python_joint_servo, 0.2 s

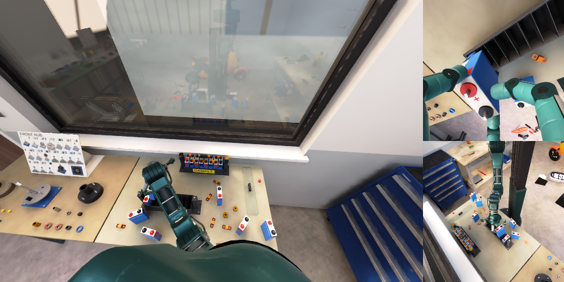R joints -71 20 111 -4 -86 -162, 215 445 1086, -10 16 -98, -57 -82 -7, 48, tips 0 -45 152, 5 3 141, -40 23 152. Torso joints 835. Base. Head 34 46. Camera 96 47 1731, 57 39 -72, 56 -83 0
arm.servo_j([-1.245, 0.351, 1.944, -0.068, -1.507, -2.823])
arm.gripper.move(0.048)
arm.move_thumb(0.000, -0.045, 0.152)
arm.move_index(0.005, 0.003, 0.141)
arm.move_middle(-0.040, 0.023, 0.152)
torso.move(0.835)
base.move(0.000, 0.000, 0.000)
head.move(0.599, 0.801)

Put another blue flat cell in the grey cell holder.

arm.servo_j([-1.258, 0.345, 1.958, -0.024, -1.478, -2.861])
arm.gripper.move(0.034)
arm.move_thumb(0.000, -0.013, 0.142)
arm.move_index(0.005, 0.002, 0.141)
arm.move_middle(0.001, 0.001, 0.135)
